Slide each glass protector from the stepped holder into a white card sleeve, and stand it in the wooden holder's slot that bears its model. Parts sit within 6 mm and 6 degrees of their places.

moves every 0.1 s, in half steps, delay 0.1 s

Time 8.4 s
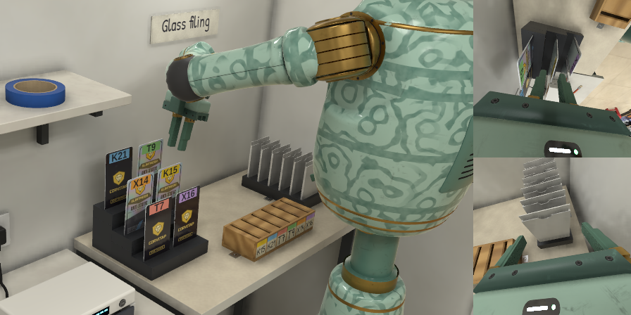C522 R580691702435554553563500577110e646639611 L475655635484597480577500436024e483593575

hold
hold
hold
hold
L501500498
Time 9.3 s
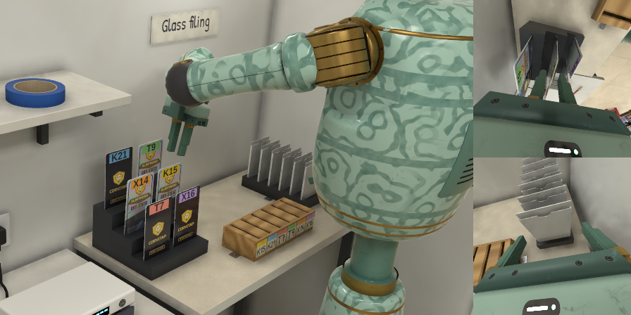C522 R578694704435554553564500577110e644640614 L475659635483596479578500437024e484596575

R463536520 L501560490
R470528516 L500548492499498502500
R483518508 L500528494
L501512496
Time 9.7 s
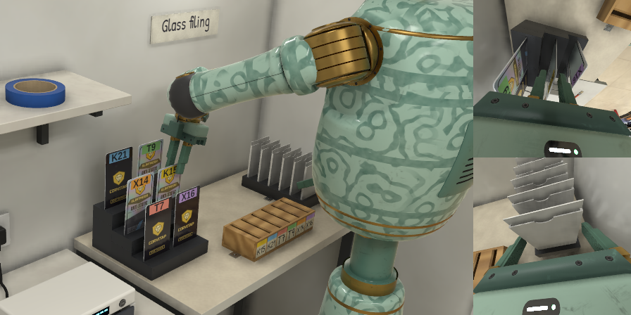C522 R572700707435555553563501577110e639642619 L474670633482596479578501438024e486601574

R500500500
hold
R500500500500500500460 L500498500500500500476
R500500500500500500460
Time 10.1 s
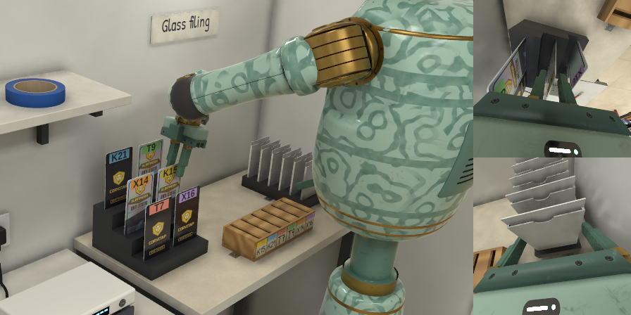C522 R572700707435555553563501577105e639642620 L474670633482596479578501438004e486601574

R500498500500500500460
R500498500500500500490
R500492500500500500490 L502492499
R502478499500500500490 L502476499
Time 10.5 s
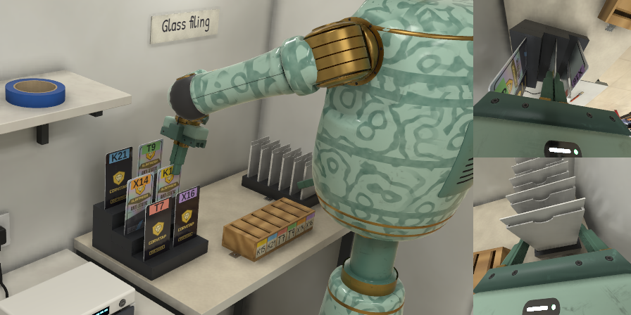C522 R571700707435555553563501577092e639642619 L474670633482596479578501438001e486601574

R501460498500498500500 L500462500
R499450496502496501500e512496489 L501452498500496500500
R494450484502490499500e522494490 L510450503502490499500
R485458458505480497500 L524452509503480497500
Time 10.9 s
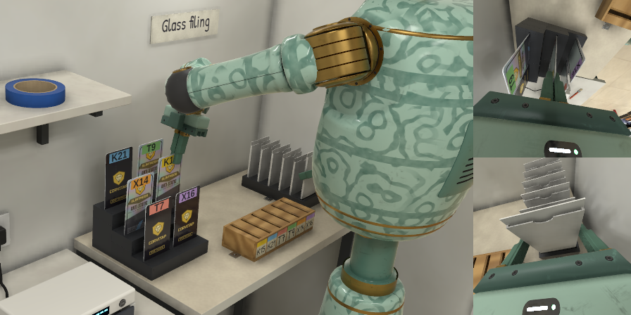C522 R571690706434555551561499580092e640642616 L475660633483596480580502440001e483596573

R472464440509472496500 L535454516504472495500
R460472430509466496500 L542454520506466495500
R451476432509464496500 L547452524507464496500
R442480442509464496500 L551450525506464495500
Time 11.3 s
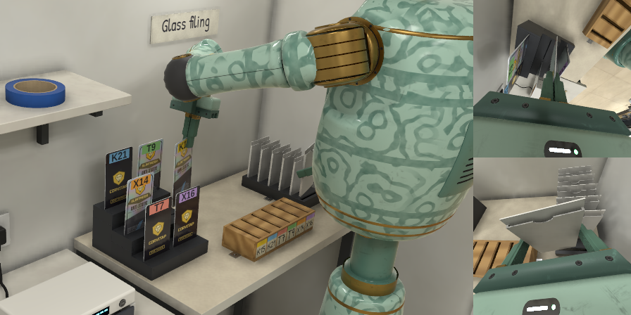C522 R563684692425554538541492591092e646640614 L484650637490598482592502461001e482590576

R437482453510464495500 L550448527506466495500
R434484462510464495500 L552446530506466495500
R434486470508464494500 L552448530506464493500
R435490479508464494500 L552448530508464494500
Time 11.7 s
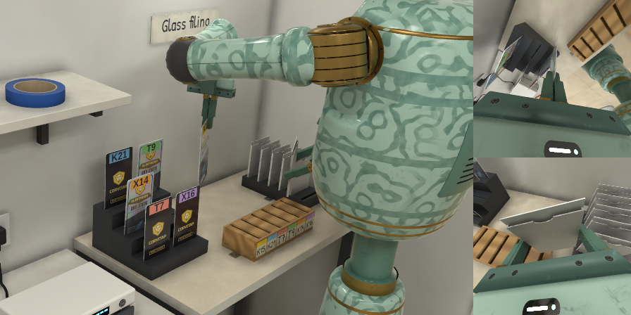C522 R549680683420555521515484598092e643642620 L495639644498599485599500487001e483582581

R436490484510464495500 L553448532507466496500
R437492486510466495500 L551450533506466495500
R439496489510466495500 L550452535506464495500
R441498489509466496500 L548456535508464494500
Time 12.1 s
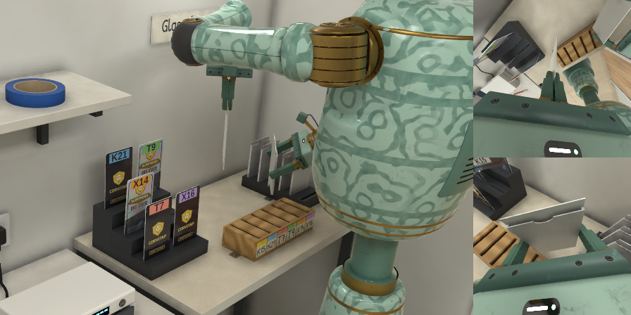C522 R535679680419558504489477597092e637643634 L506628651505599490599497514001e485574587

R443500490510464495500 L546460534508466494500
R445502490510464495500 L544464534507466496500
R445504488510466495500 L542472535507466496500e515488519
R447506489508466494500 L538484536506466495500
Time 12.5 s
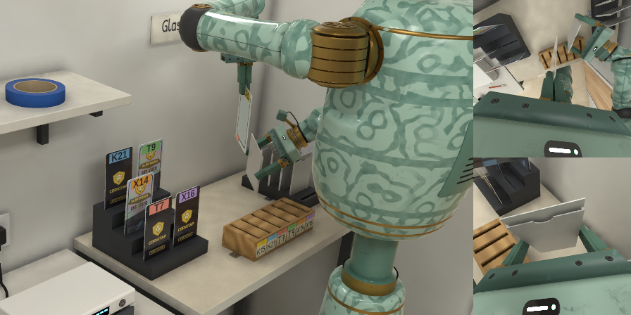C522 R523680678422561488463471588092e627642647 L516620659509600498592492538001e488569592

R453506489507470496500 L528496531506472495500
R467504492507480498500 L518508524505482497500
R481500494504488499500 L509512513502490499500
L503506503
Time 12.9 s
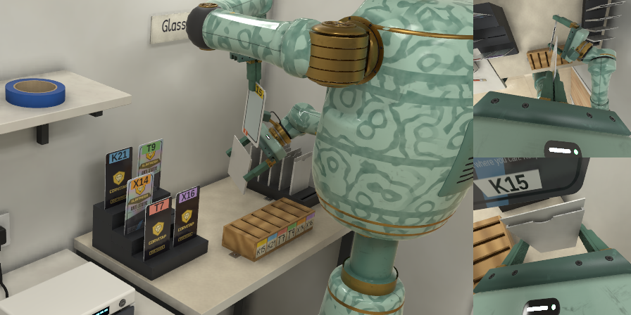C522 R515681676426564478448468579092e618640653 L520621664511599502585489552001e491570595

L502502501
hold
R500500500
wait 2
L496502501502498501500
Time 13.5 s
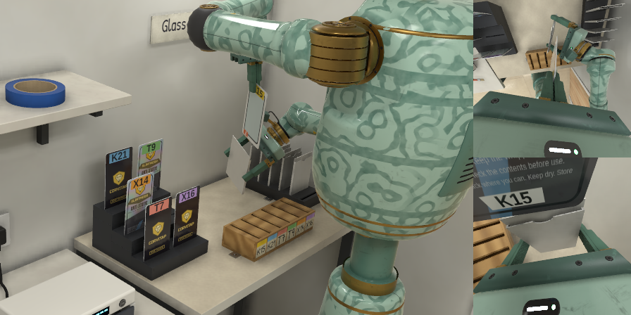C522 R515681676426564477448468579092e618640653 L520622665512599503585489552001e491570595

L493506504
L495506503499498502500
hold
hold
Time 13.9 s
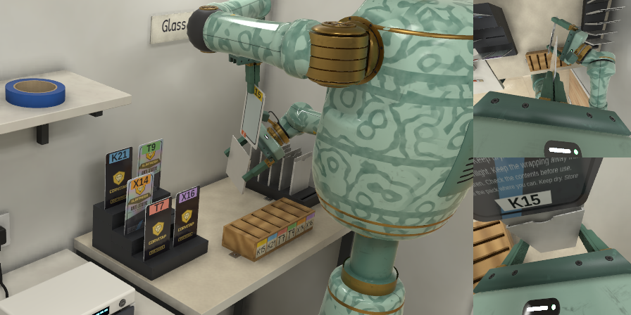C522 R515681676426564477448468579092e618640653 L519623665511599503584489553001e491571595

hold
hold
L492514500
L481526501
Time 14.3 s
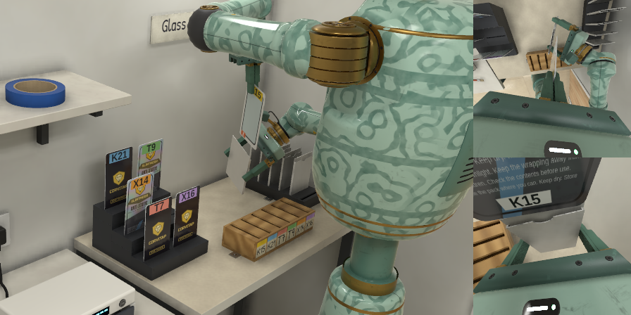C522 R515681676426564477448468579092e618640653 L518624665511599503584490553001e491571595

L480522498
L485510496
L493508496
L498510501
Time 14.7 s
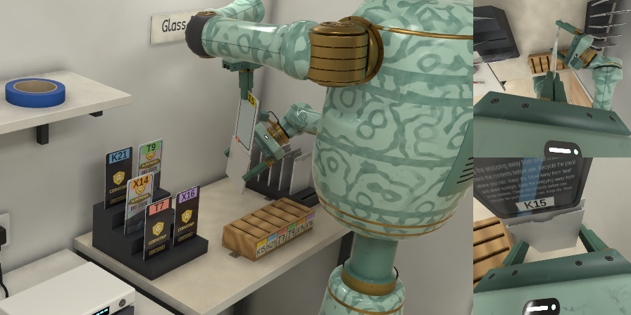C522 R515681676426564477448468579092e618639653 L515628665511599503584489553001e490574594

R502498501500500500500 L498508506
L495504509
L496506507
L498510506
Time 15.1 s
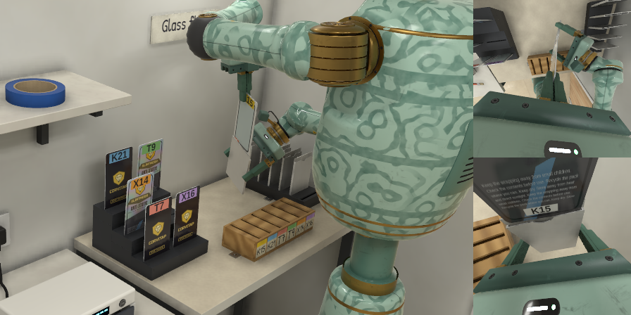C522 R515681676427564477448468579092e618639653 L514629667511599503584489553001e491575595

L502518501506500502500
L503528497512500503500
L506544495515500504500
L504560499516500503500
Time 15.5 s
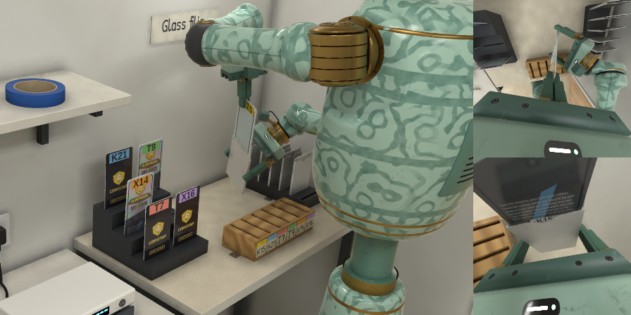C522 R515681676427564477448468579092e618639653 L515636666509599510585487552001e490580592

L502574513
L501580525
L502578530
L501568525
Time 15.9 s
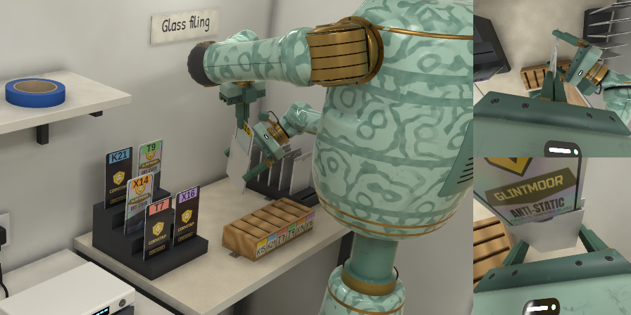C522 R515681676427564477448468579092e618639653 L515653671509599513585485551001e495590593

L499548516
L500526508502498501523
L499510504
hold
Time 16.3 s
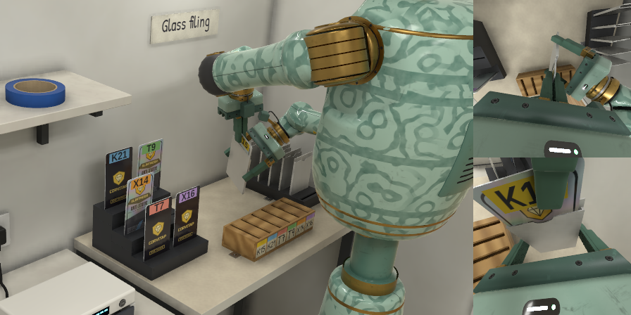C522 R515681676426564477448468579092e618639653 L514660673509599514584485552024e499594595

hold
L502496499
L502482492
R501500496 L502464486
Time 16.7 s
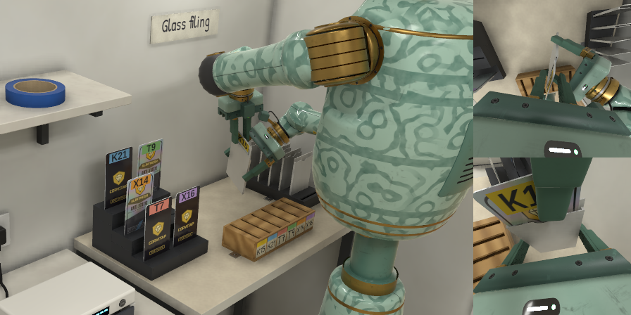C522 R515681676426564477448468579092e618639653 L515658673509599514584485552024e498593595

R503500484498496499500 L500444479500502500500
R504500464494492498500 L498438472498504499500
R510500436490488499500 L478458467496512501500
R513502412486484498500 L455484462493522504500
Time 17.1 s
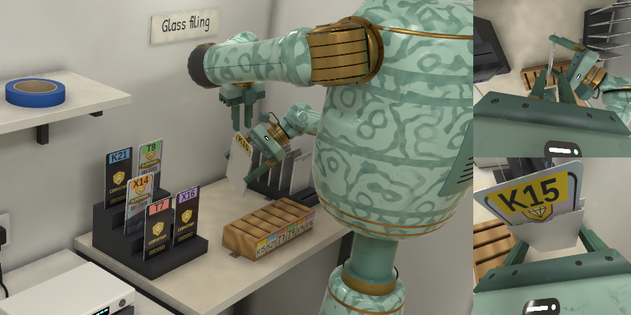C522 R516681668428563471443471577092e619640651 L513648667509599513587486548024e491588590

R514500400484482497500 L436500456490532505500
R513498396484480499500 L425504451488536505500
R514498394484480499500 L423504451488536505500
R516500394484480497500e506510466 L425502451490536505500
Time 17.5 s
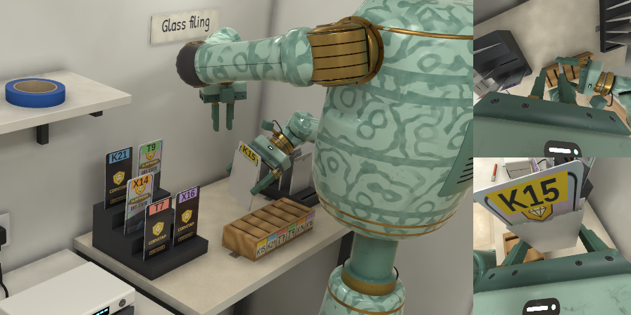C522 R519681646434560455433481572092e622642646 L498648657507600503596493526024e486587584

R517506399484480497500 L427502452490538505500
R515510406485482500500 L427502452488538507500
R510510428490488499500 L428500454488536507500
R507506454494494498500 L436500456490534505500
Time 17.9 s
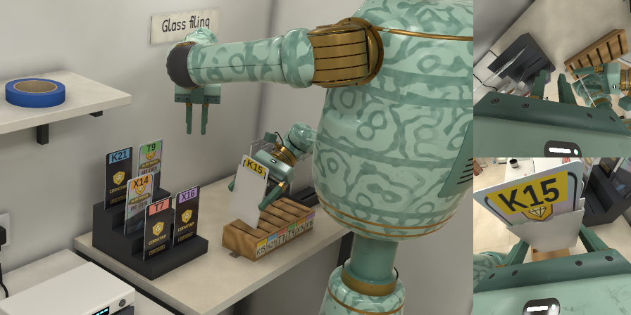C522 R522683627441555441425488565092e623643639 L482648647502600494600498498024e482586579

R504502478496496499500 L449500467493526504500
R502500494 L467500478494518505500
L484500489497510503500
hold
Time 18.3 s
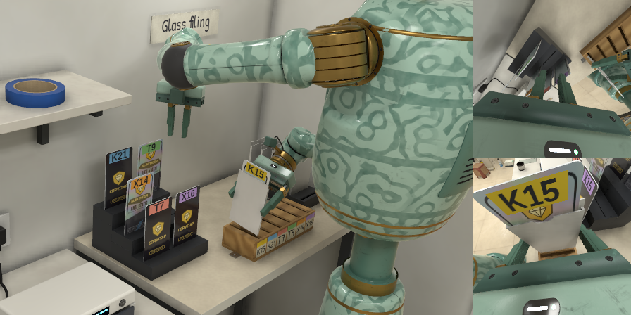C522 R522683624442555439423490563092e623643638 L474648642498599490599500483024e481586576

L500498500
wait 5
L502498501
hold
hold
hold
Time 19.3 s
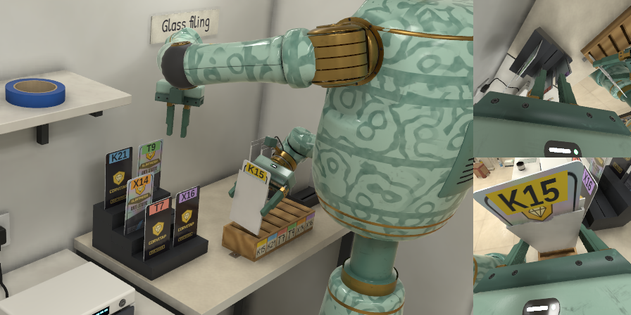C522 R522683624442555439423490563092e623643638 L474648642498599489599500483024e481586576

R505504504 L490500491498506501500
R508510509498500501500 L476500483495512503500
R507512506 L456500473493522504500
R503512503 L442500464493530504500
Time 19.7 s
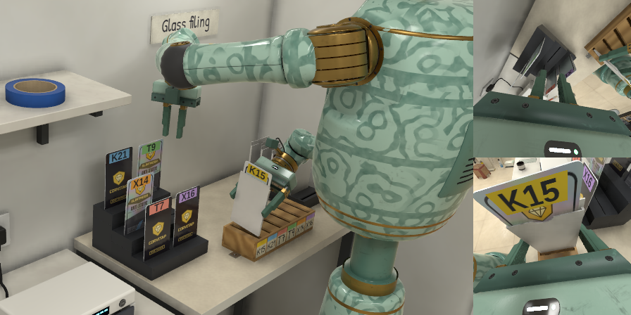C522 R524685626442554439424490564092e624643639 L469648638495599486597501474024e480586575

R505510497 L433502458490534505500
R506510495 L429504457490536505500
R505512497501498498500 L429506459490536505500
R502520499499498498500 L434506462490534505500
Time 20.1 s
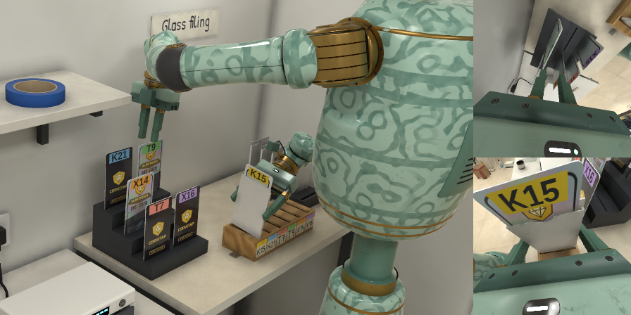C522 R524688625442554439423490563092e624643639 L454649629488598481587501450024e478587570

R496526501494500492500 L448504470492526506500
R493536504491500489500 L466502480494518505500
R494538505493500490500 L484500491
R496536505496502493500
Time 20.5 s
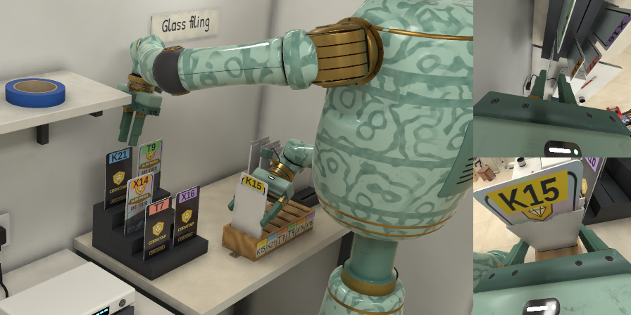C522 R523695626446554435422498563092e618643641 L445650625483596479578501438024e478587569

R497528503
R500518500499500498517
R500508500500500500500
hold
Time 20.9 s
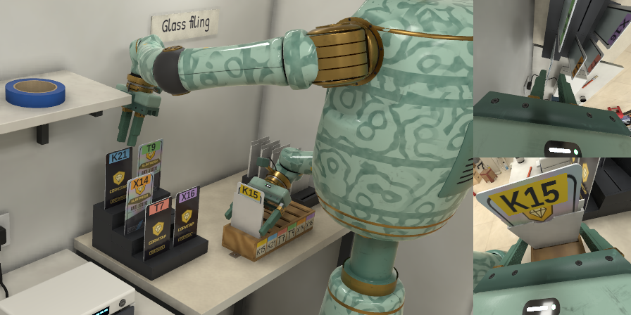C522 R523699626447554435423501563109e615642641 L445650625482596479579501438024e478587569

R502500501
R503498503
R511492512
R522484525500502500500
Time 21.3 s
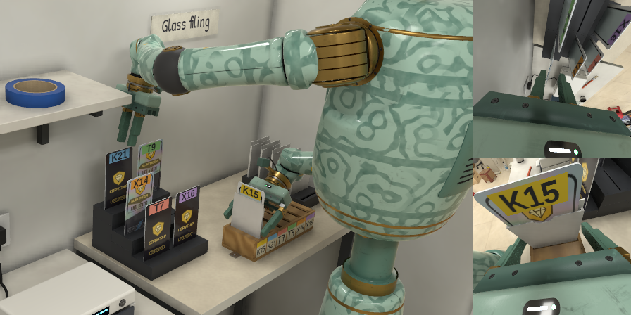C522 R524699627447554435423500564109e616642641 L445650625483596479579501438024e478587569

R532478547500514500500
R540476564500524500500e563506499
R543484567500532500500
R539494565500536500500
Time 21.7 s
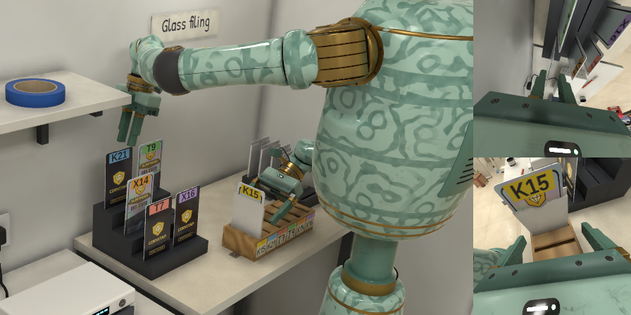C522 R531694640437555445434500575109e629643642 L446650625483596479579501438024e478587569

R539502561500538500500 L501500498
R541506560499538502500
R542508556499538502500
R545510555500536500500
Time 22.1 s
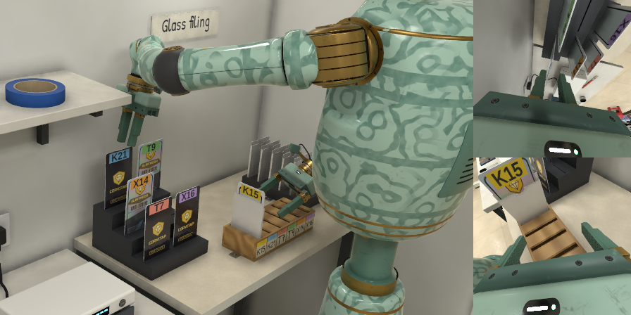C522 R540695653424554464457500590109e640643637 L446650625483596479579501438024e478587568

R547510553500536500500e536494462
R550508552500538500500
R548506551500538500500
R543504552500538500500
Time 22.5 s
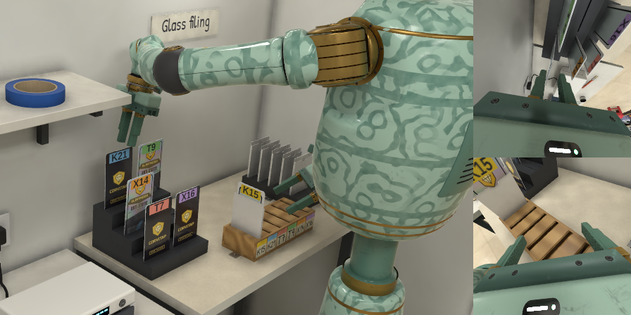C522 R550697664417555486484501599109e648642629 L446650625483596479579501438024e478587569

R539502553500538500500
R539502553500538500500
R536500556500538500500
R531498557500538500500
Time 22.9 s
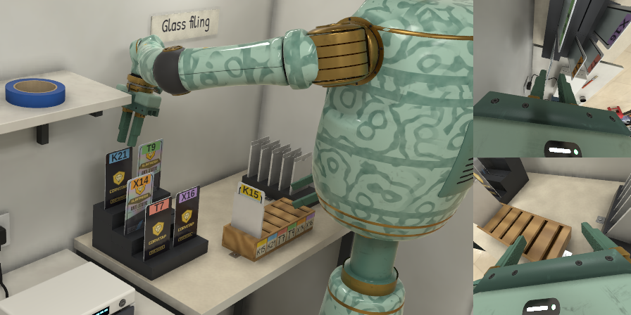C522 R559698676417555509512501599109e651640623 L446650625483596479579501438024e478587569

R528498560500538500500e482502470
R525498564500536500500e472504473
R522496567500536500500e466504480
R521496571500538500500
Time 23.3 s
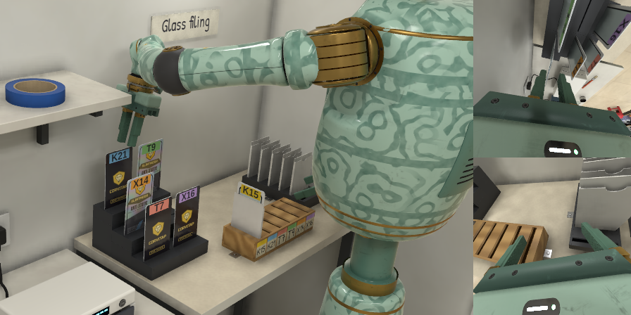C522 R564697690422555531538501592109e646641618 L446650625482596479579501438024e478587568

R521498577500538500500
R519498578500536500500e458508507
R514498567501528498500e467508513
R509498548501518498500e479506515
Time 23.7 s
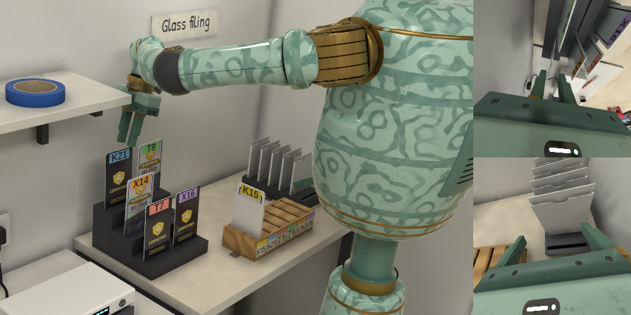C522 R569697706433555549560501580109e638642619 L446650625482596479579501438024e478587568

R505500524500510500500
hold
R498498499
R498498499
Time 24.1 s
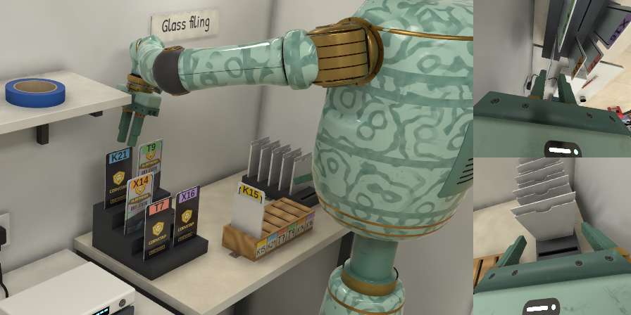C522 R569697709435555552563501577109e637643620 L446650625482596479579501438024e478587568

hold
hold
R490504507 L500518500
R479510517502500501500 L498538501
R473516521 L495546503
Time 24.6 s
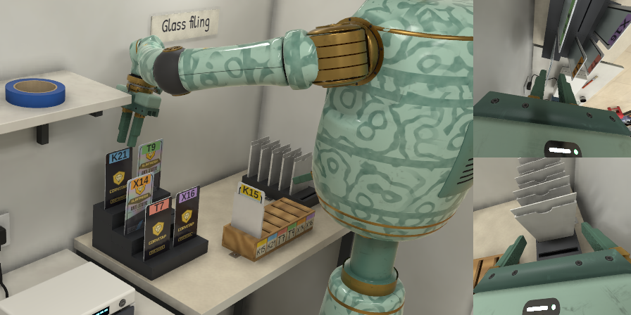C522 R568697710435555552563501577109e635643623 L445653625483596479579501438024e479589570

R475514520 L495542503502502501500
R487508511 L500524500
hold
R500498500 L501498498
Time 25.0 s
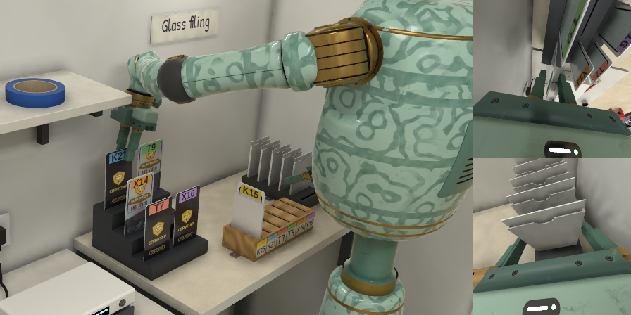C522 R563700714435555553563501577109e632644626 L445660625482596480578501437024e480592570

R500498500500500500460 L500500500500500500476
R500500500500500500460
R500500500500500500460
R501500498500500500490
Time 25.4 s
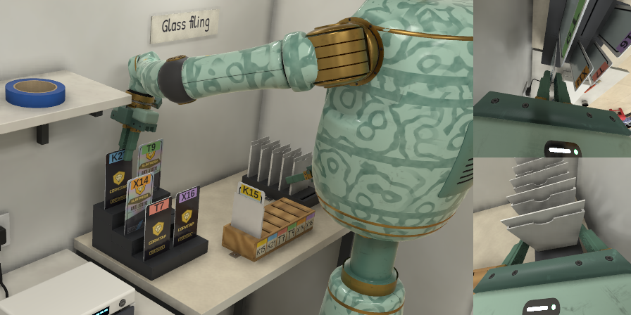C522 R563700714435555553563501577092e632644626 L445660625482596480578501437001e480592571

R500496500500500500490 L500494500
R500482500500500500490 L500480500
R502466501 L500464500
R501454498500498500500e505498489 L500454500500502500500
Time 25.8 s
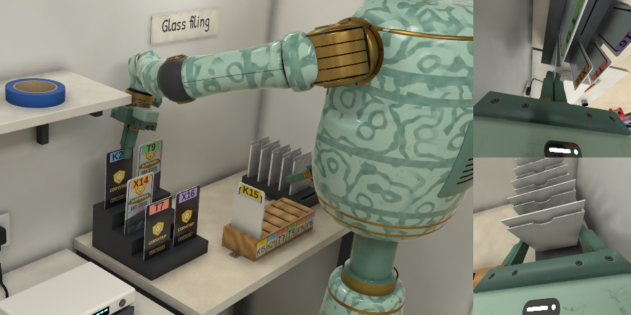C522 R563698714435555553563501577092e631644624 L445657625483596480578501438001e479590570

R500450494502494499500e515498492 L506450500499504502500
R493454479505484497500 L526452503
R483462464507474496500 L552458509500500500500
R475472449509468496500 L573458521501488498500
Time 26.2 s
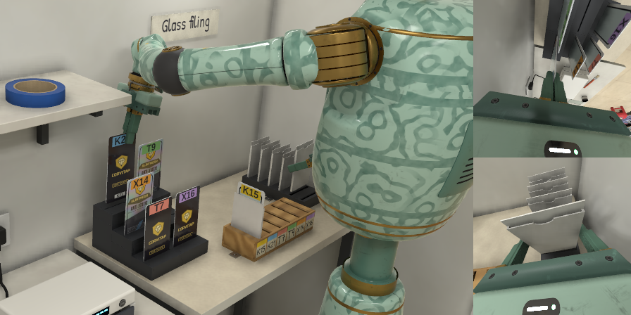C522 R562688711432555549557498582092e636643623 L449647626481596480577502436001e477586567

R467480441509464496500 L586460535503474497500
R461486439510464495500 L585462545506468495500
R458488442510464495500 L578466546506464493500
R453490447507464496500 L572470546506462493500
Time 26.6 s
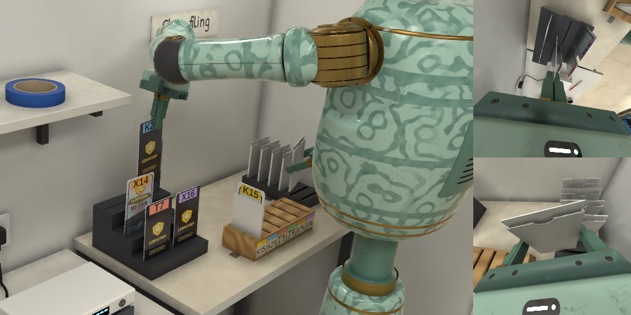C522 R555684698423554534534489593092e641643624 L466639634487597481587502451001e478580574

R451490453508464494500 L568472547506464493500
R448492458510464495500 L566472546508464494500
R446492464510464495500 L564472546507462496500
R444494469510464495500 L562472545507464496500
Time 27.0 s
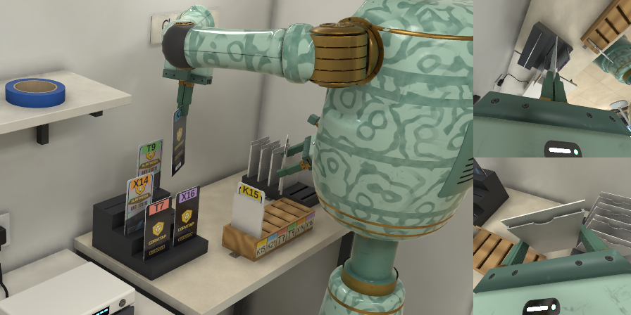C522 R544682688419556517508482598092e640643631 L480633644496599484597500477001e482575582

R443494473510466495500 L563472543508464494500
R445494476508466494500 L563470541506464493500
R444496478508464494500 L564470539506464495500
R443498480510464495500 L566470538507464496500
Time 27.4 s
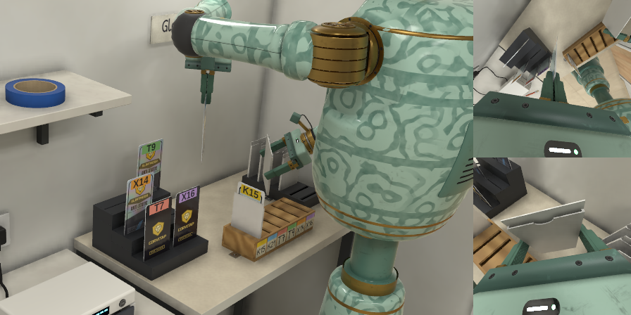C522 R532681683419559500481475595092e633643642 L493627653503599488600497505001e486570589

R445498480509466496500 L569472536508464494500
R446498478509466496500 L570472533508464494500
R448498477510468495500 L571476529507464496500
R461498483507476496500 L569488522507466496500
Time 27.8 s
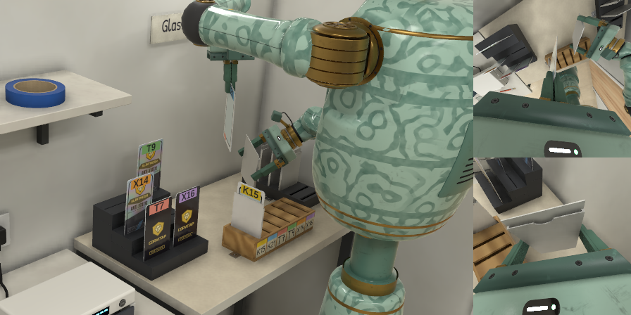C522 R520681678423562483457469585092e623641652 L508621661508600496595493531001e489565594

R474500488503484497500 L560500517507468496500
R487500494 L538512513506476495500
L516518511503484497500
L503512505
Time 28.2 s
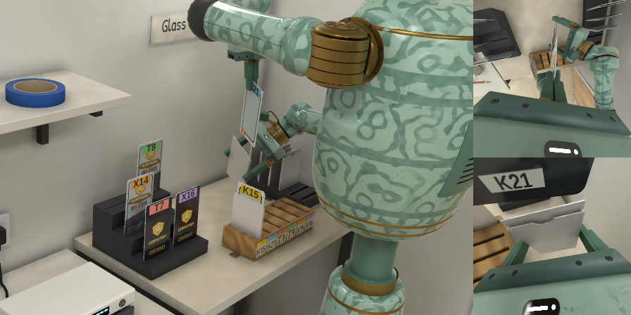C522 R515681676427564477448468579092e618640654 L519622665511599502586489550001e491566595

hold
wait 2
L500500500
hold
hold
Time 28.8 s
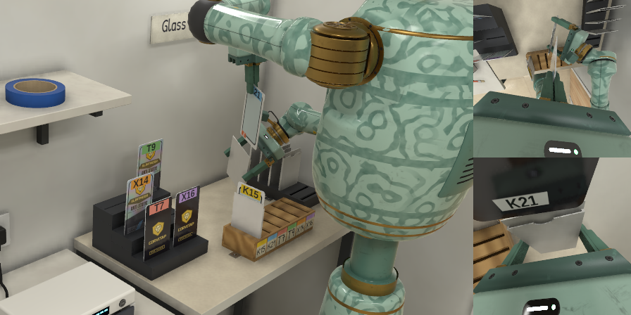C522 R515681676427564477448468579092e618640654 L519623666512599503585489551001e491567595

hold
L491514502502498501500
L480528503502496501500
L480524498
L485512496
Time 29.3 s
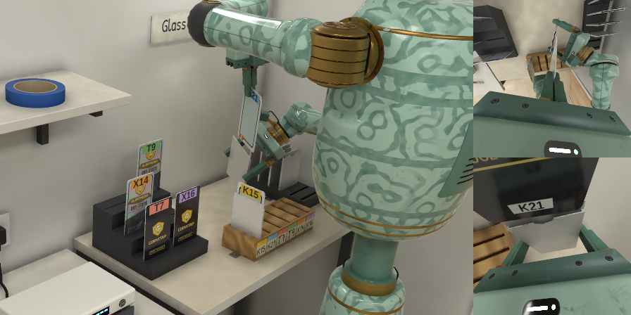C522 R515681676427564477448468579092e618640654 L516627666511599504584489553001e490569595

L492508498
L498510501
L498508506
L496506507
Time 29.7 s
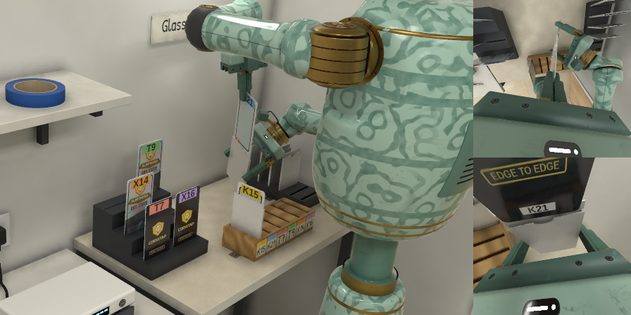C522 R515681676427564477448468579092e618640654 L514629666512599504584488552001e490571594

L496506507
L498510506
L501518502506500502500
L503528497512500503500
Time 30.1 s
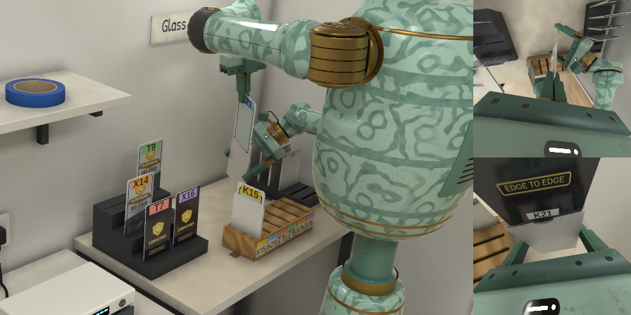C522 R515681676427564477448469579092e618640654 L514631668512599504584488552001e491573595

R501498498 L506544495513498504500
L506558500514498502500
L504574514510500501500
L501582525
